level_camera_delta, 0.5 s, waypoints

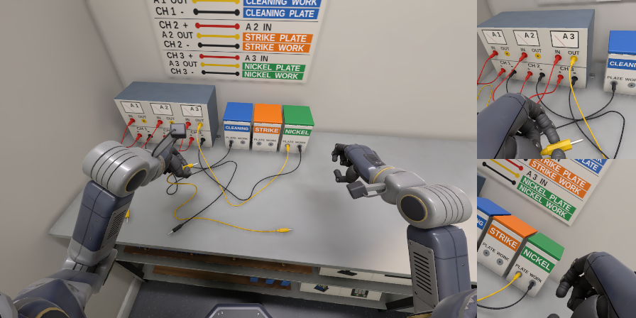R 272 401 359, -15 87 47, 0 -48 88, 10, tips 17 29 107, 18 65 108, 6 44 74, -10 40 66, -21 40 59. L -141 396 345, 43 88 22, 48 -1 -88, 0, tips 18 -35 106, 19 -56 108, 6 -45 63, -10 -43 56, -22 -42 51. Base. Head 0 46. Camera 582, 0 72 70, 100 0 0

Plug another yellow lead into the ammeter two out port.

R500500500500500500501t500500500i500500500m500500500r500500500l500500499 L392533568499460501499t501494497i501505497m500500500r500500500l500500500 E500500
